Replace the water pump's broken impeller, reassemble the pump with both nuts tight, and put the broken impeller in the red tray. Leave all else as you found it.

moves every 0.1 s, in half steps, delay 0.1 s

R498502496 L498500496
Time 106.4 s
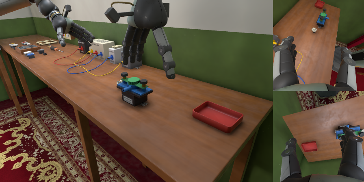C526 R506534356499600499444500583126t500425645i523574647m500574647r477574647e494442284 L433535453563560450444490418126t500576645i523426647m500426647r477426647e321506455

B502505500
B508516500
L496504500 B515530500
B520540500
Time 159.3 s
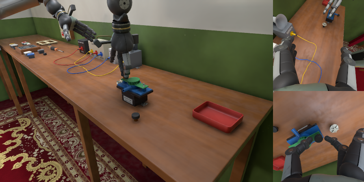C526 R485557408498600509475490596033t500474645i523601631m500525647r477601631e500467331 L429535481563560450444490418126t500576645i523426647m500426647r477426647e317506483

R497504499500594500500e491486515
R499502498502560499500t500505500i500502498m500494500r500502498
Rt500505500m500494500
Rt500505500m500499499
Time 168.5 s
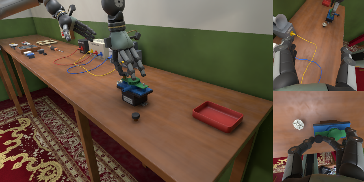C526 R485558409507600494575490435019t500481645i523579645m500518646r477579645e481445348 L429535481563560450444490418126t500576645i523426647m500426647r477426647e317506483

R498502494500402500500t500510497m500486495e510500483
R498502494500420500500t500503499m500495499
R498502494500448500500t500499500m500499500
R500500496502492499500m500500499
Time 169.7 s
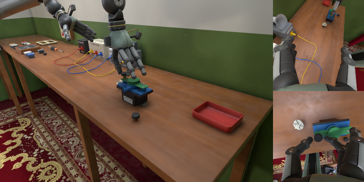C526 R485557408505600492557491418032t500474645i523590639m500524646r477591638e486452346 L429535481563560450444490418126t500576645i523426647m500426647r477426647e317506483

R502502499500602500500i500508493r500507495
R501502497502602499500i500506495e518524492
R500502496503600501500e515516489
R500500496501602502500r500501499e510508489
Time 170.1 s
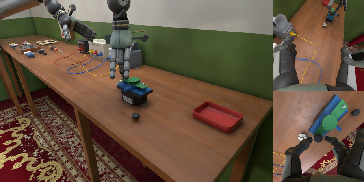C526 R485557409499600490493490401033t500474645i523600631m500525646r477601631e491458345 L429535481563560450444490418126t500576645i523426647m500426647r477426647e317506483

R501500497501604502500
R501502497500602500500e520520480
R500502496500602500500e513508479
R500500496500602500500e512506477
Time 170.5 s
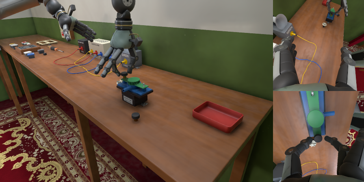C526 R485557409492600494419490442033t500474645i523602629m500525646r477602629e494461341 L429535481563560450444490418126t500576645i523426647m500426647r477426647e317506483

R498502496501602502500
R500502496501604502500
R500502496500604500500e512508477
R498502496500600500500e505494481
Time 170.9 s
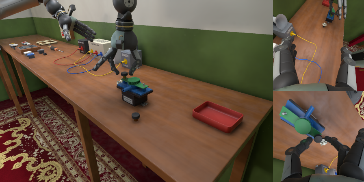C526 R485557409490600501402490516033t500474645i523602629m500525646r477602629e498465336 L429535481563560450444490418126t500576645i523426647m500426647r477426647e317506483

R498500496503602501500
R498500496503602501500
R498502496501602502500e502500495
R498504496501602502500e494486502
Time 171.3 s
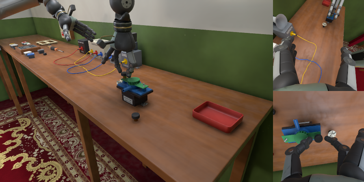C526 R485557408494600508441490580033t500474645i523602629m500525646r477602629e501467331 L429535481563560450444490418126t500576645i523426647m500426647r477426647e317506483

R497504497500602500500t500502500m500499500
R497506497500604500500t500505500m500495500e494494511
R497506499501596502500t500508500m500492500e490488513
R499502498501560502500t500505500m500495500
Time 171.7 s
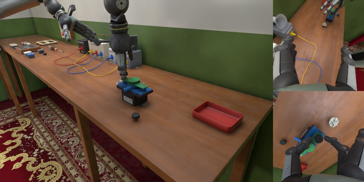C526 R485557408500600509504491599032t500474645i523602629m500524646r477602629e500466332 L429535481563560450444490418126t500576645i523426647m500426647r477426647e317506483

Rt500505500m500495500
Rt500501500m500499500
Rt500505498i500498501m500491497r500498501
R500502496500494500500t500509497i500494505m500484494r500495505
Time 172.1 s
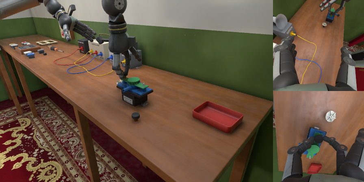C526 R485558408503600509539491592022t500480645i523602629m500520647r477602629e499465333 L429535481563560450444490418126t500576645i523426647m500426647r477426647e317506483

R501502497499458498500t500512495i500494505m500479491r500494505
R501502497501420497500i500494505m500480492r500494505
R500500496502402499500t500512495i500494505r500494505e496484491
R501500497500398500500t500512496i500493505r500493505
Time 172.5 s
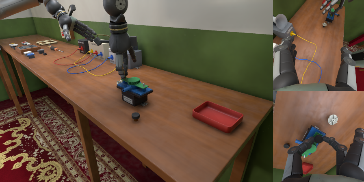C526 R485558408501600509509490599019t500481644i523596634m500518646r477597634e499465332 L429535481563560450444490418126t500576645i523426647m500426647r477426647e317506483

R501500497499400498500i500493504r500493505
R501500497499400498500i500493504e488478512
R501500497500398500500i500493504r500495503
R499500498500398500500i500493504
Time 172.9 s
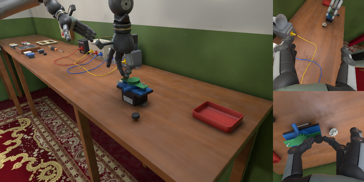C526 R485558408494600508438490578019t500481644i523588640m500518646r477589640e497461332 L429535481563560450444490418126t500576645i523426647m500426647r477426647e317506483

R499502498499400498500i500493504r500496502e478476525
R499502498499398498500r500496502
R497500499499398498500
R497500499500398500500i500498501r500496502e469472533
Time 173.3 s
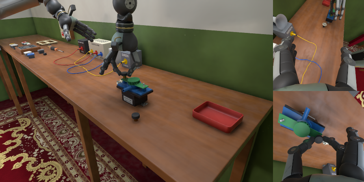C526 R486558408491600501401491513019t500481645i523580644m500518646r477584642e493456337 L429536481563560450444490418126t500576645i523426647m500426647r477426647e317506483

R497502499500398500500
R497502497499400498500
R497502497499398498500r500498501e473484527
R497502497500400500500e479490522
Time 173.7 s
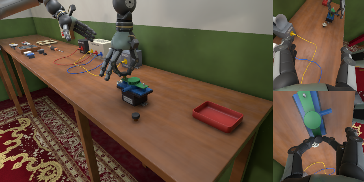C526 R486558409492600495415490448019t500481645i523579645m500518646r477581644e486450344 L429535481563560450444490418126t500576645i523426647m500426647r477426647e317506483

R497502497500400500500e486494517
R497502497499400498500
R496502495499400498500e488494512
R496502495500400500500
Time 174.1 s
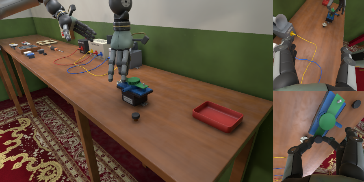C526 R486557409499600491484491402019t500481645i523579645m500518646r477580645e482447348 L429535481563560450444490418126t500576645i523426647m500426647r477426647e317506483

R496502495500400500500e494494501
R496502495499398498500e496494500
R496502495499398498500e500496496
R496502495500404500500t500510497m500486495r500499500
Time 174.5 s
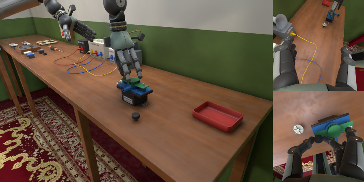C526 R485557409505600492549491413019t500481645i523579645m500518646r477580645e481446348 L429536481563560450444490418126t500576645i523426647m500426647r477426647e317506483

R498502494500422500500t500503499m500495499e506500489
R498500494499450498500t500499500m500499500r500501500
R498500494500492500500m500500499r500501500
R498500496500532500500t500499500m500500499
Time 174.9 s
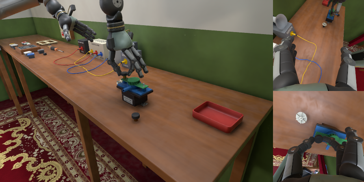C526 R485557409509600496592490462021t500480645i523579645m500519647r477579645e481445346 L429535481563560450444490418126t500576645i523426647m500426647r477426647e317506483

R499498498501568502500t500499500m500500499
R499498498503592501500t500497500m500502500
R501498497502602499500t500495500i500508496m500505500r500507496
R501500497500604500500i500514492r500513493
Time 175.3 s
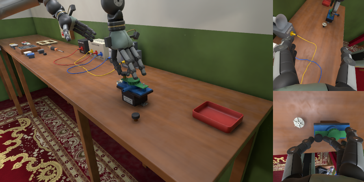C526 R485557409506600493567491426024t500478645i523579645m500520646r477580645e484448346 L429535481563560450444490418126t500576645i523426647m500426647r477426647e317506483

R502500499501604502500i500517489m500503500r500517489
R502500499501604502500i500515489r500514490
R501502497500602500500i500511492e517520493
R500502496500602500500r500506495
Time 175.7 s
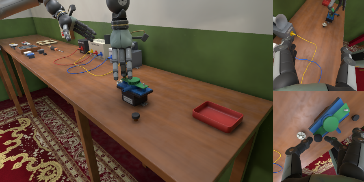C526 R485556409499600491494491401033t500474645i523595635m500524646r477596635e489455346 L429535481563560450444490418126t500576645i523426647m500426647r477426647e317506483

R500500496500602500500i500504497r500504496
R501502497501604502500
R501502497503604501500e521520478
R500502496502604499500
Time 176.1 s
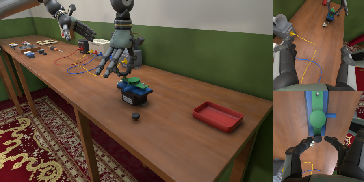C526 R485556409493600494426490433033t500474645i523603629m500524646r477601630e494461342 L429535481563560450444490418126t500576645i523426647m500426647r477426647e317506483

R500502496500604500500e516512476
R500502496501602502500e509502476
R500502496501602502500
R498504496501606502500t500502500m500499500e515518478
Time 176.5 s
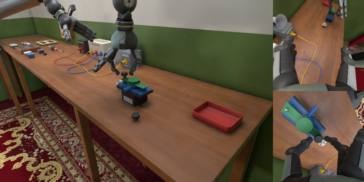C526 R486557409491600501401491505033t500474645i523602629m500524646r477602629e497463337 L429535481563560450444490418126t500576645i523426647m500426647r477426647e317506483

R498506496501604502500t500505500m500495500
R498504496503596501500t500505500m500492500e509510485
R498504496500560500500t500505500m500496500
Rt500505500m500499500
